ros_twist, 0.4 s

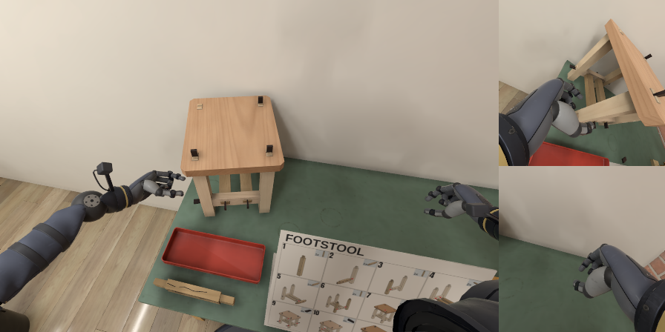R 338 -548 198, 37 19 -91, 81 -54 21, 10, tips 15 29 124, 15 64 125, 7 43 74, -10 40 66, -22 39 59. L 547 107 178, -13 -94 -32, -95 3 30, 36, tips 15 -12 124, 15 -82 125, 6 -43 74, -10 -40 66, -22 -39 59. Base. Head -11 51. Camera 124 -15 745, 62 -13 -77, -20 -98 0

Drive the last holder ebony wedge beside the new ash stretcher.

right_twist: {linear: {x: -0.196, y: -0.108, z: -0.037}, angular: {x: -0.10, y: 0.28, z: -0.03}}
right_gripper: {position: 0.010}
right_thumb: {thumb_x: 0.000, thumb_y: 0.000, thumb_z: 0.000}
right_index: {index_x: 0.000, index_y: 0.000, index_z: 0.000}
right_middle: {middle_x: 0.000, middle_y: 0.000, middle_z: 0.000}
right_ring: {ring_x: 0.000, ring_y: 0.000, ring_z: 0.000}
right_little: {little_x: 0.000, little_y: 0.000, little_z: 0.000}
left_twist: {linear: {x: -0.002, y: -0.039, z: 0.056}, angular: {x: 0.15, y: -0.66, z: -0.20}}
left_gripper: {position: 0.036}
left_thumb: {thumb_x: 0.000, thumb_y: 0.000, thumb_z: 0.000}
left_index: {index_x: 0.000, index_y: 0.000, index_z: 0.000}
left_middle: {middle_x: 0.000, middle_y: 0.000, middle_z: 0.000}
left_ring: {ring_x: 0.000, ring_y: 0.000, ring_z: 0.000}
left_little: {little_x: 0.000, little_y: 0.000, little_z: 0.000}
cmd_vel: {linear: {x: 0.000, y: 0.000}, angular: {z: 0.000}}
head: {pan: 0.00, tilt: 0.00}
